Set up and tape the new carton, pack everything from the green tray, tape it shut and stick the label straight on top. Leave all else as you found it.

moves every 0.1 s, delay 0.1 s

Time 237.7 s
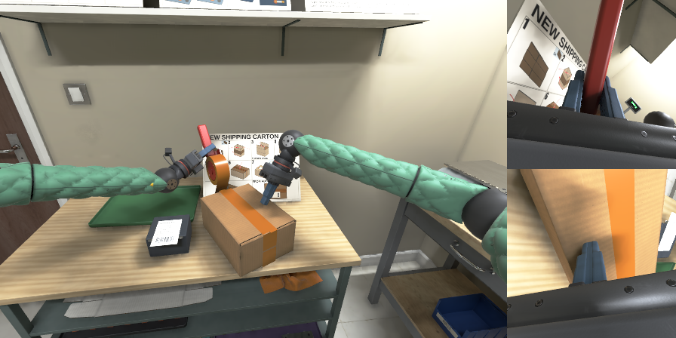C526 R508611411458586472429450451000e627574345 L460580465565470570543438434022e350552332

R498480500503495500540 L486468490500500500500e493486492
R495478503506488502540 L489469486
R492482508511478503540e478493512 L491474487501500501500
R490487512515471504530 L493481487501500501500
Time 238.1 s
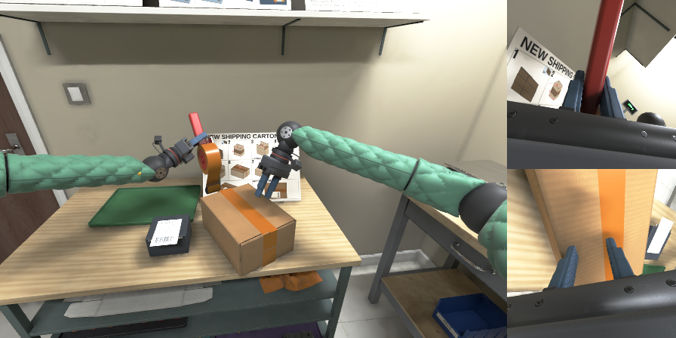C526 R507604412460587472436452440051e626571346 L453568461566470570543439434022e345546326

R488489514517467504500 L495485487502500501500
R487491514517466504500 L496485486
R487491514517466504500e471498513 L498484484501500501500
R488493513516466504500e474496511 L498485481501500500500
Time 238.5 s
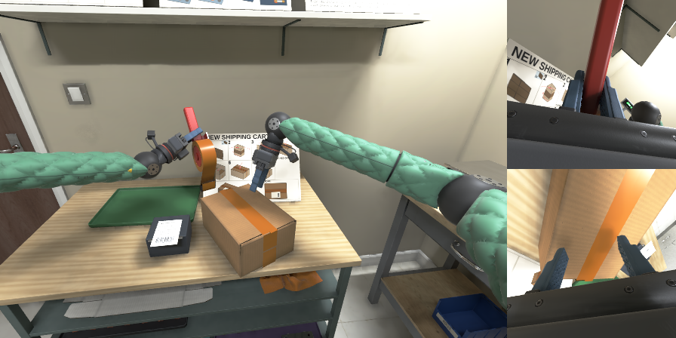C526 R501601418468592476476468409070e617569350 L451562456566470569544441432022e341544321

R488494513515465503500 L500486478501500500500
R487495513514465502500 L501487477501500500500
R487497514513465502500 L502486476e495498494
R487499514513465502500 L503487475500500500500e495495493
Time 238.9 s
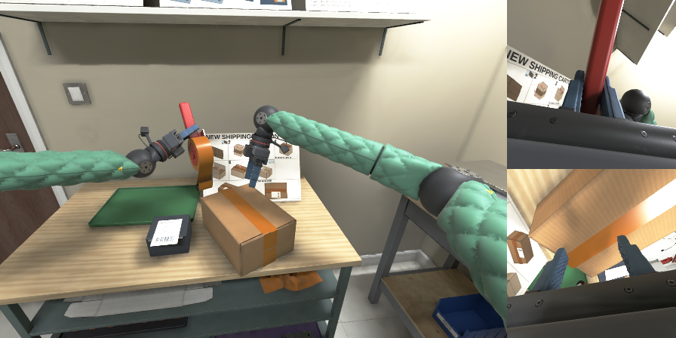C526 R496598425475595481526488404070e608566354 L451557448566469568545443431022e336543315

R488499514513465501500 L503487474500500501500
R487500513512464501500e468496510 L504487474501500501500
R487500513510464500500 L503487473
R487501514510463499500 L504488472501501500500
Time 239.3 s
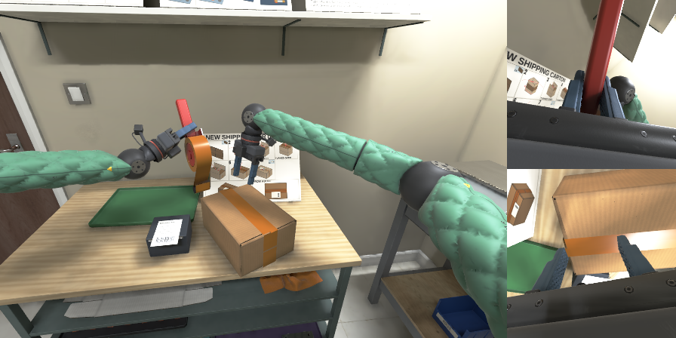C526 R490599431482597486571503429070e598564358 L451553437566469568546445430022e331541309

R486501514510463499500 L504488472501501500500
R486502514510463500500e467497507 L505487472502500501500e495498492
R487502514508463499500e465496505 L505487471e495496491
R487503514507463498500e463496506 L505487470501500501500e494498490
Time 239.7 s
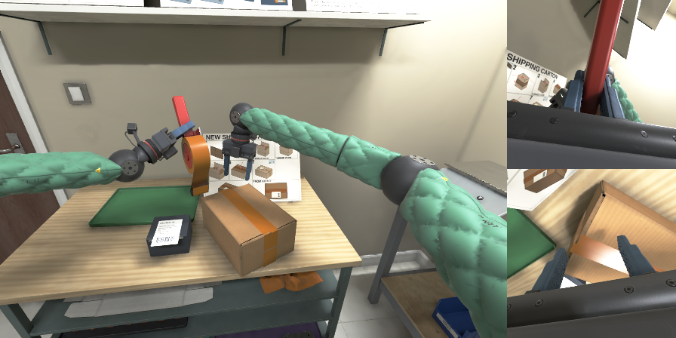C526 R484600438489599491597509477070e588562360 L453549426567468567546447429022e327541303

R486502514506463497500e462497505 L504488471e495500491
R486503514506462497500e461497505 L504487471501500500500e495500491
R486503514506463497500e463498505 L505487471501500500500e495500491
R488503514506466497500e465498503 L505488472501500501500e495501491
